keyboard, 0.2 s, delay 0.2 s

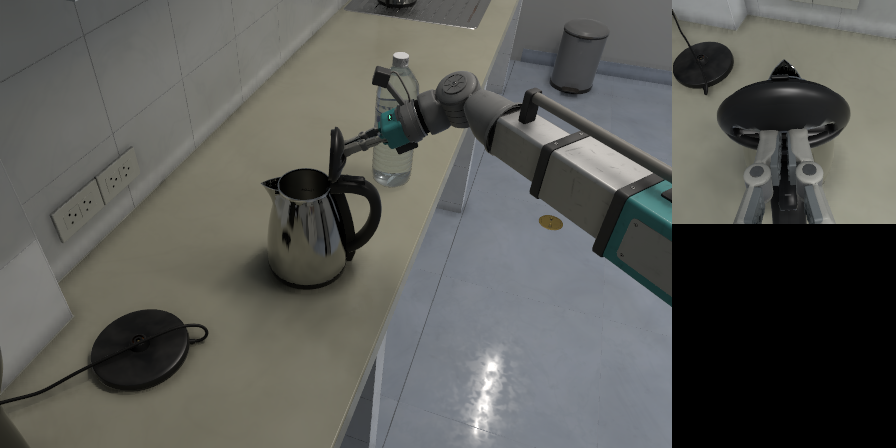R 24 526 799, -89 46 2, 2 0 100, 3. Camera 797, 0 66 75, 100 0 0

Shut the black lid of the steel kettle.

> a23 f10 l3 x3
